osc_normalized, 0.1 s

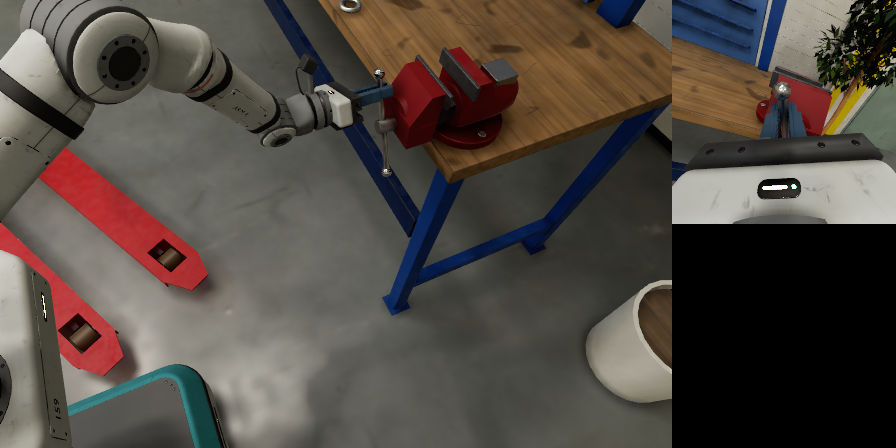R 821 279 1010, 100 1 0, 1 -91 42, 12. Camera 440 -274 1597, 25 46 -85, 91 -41 4

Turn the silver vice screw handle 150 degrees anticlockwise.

[-0.003, 0.027, -0.018, -0.114, -0.001, 0.005, 0.99]
